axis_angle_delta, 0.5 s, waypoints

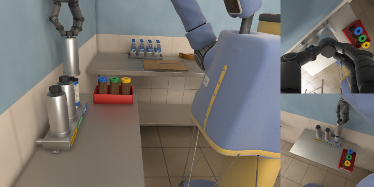R 771 -152 400, 0 0 -100, -72 -69 0, 29, tips 0 -25 175, 15 26 177, -15 27 178. Base. Camera 583 807 511, -13 -91 -39, -99 12 5

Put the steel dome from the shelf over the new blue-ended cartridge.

position: 0.1 0.0 -10.5; rotation: 0.36 0.44 -0.82 0.1; gripper: 1.4; thumb: 0.0 2.6 -1.2; index: 0.0 -2.2 -0.8; middle: 0.0 -2.3 -0.8
base: 0.0 0.0 0.0
